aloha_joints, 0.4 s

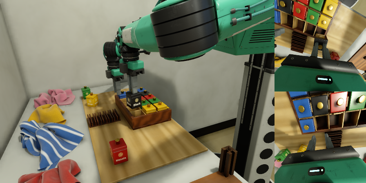R joints 65 28 -81 93 68 -88 44, 583 -96 875, 0 0 -100, -33 94 0, 32. L joints 78 30 -92 109 77 -86 108, 509 74 939, 0 0 -100, -47 88 0, 15. Torso joints 695. Base. Camera 527 753 1187, -5 -93 -35, -100 7 -6
[1.356, 0.522, -1.600, 1.901, 1.349, -1.506, 1.877, 0.14, 1.136, 0.490, -1.416, 1.628, 1.186, -1.534, 0.773, 0.29, 0.695, 0.000, 0.000, 0.000]

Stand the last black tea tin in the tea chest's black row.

[1.372, 0.265, -1.606, 1.680, 1.365, -1.506, 1.800, 0.00, 1.173, 0.536, -1.392, 1.413, 1.235, -1.489, 0.497, 0.29, 0.696, 0.000, 0.000, 0.000]
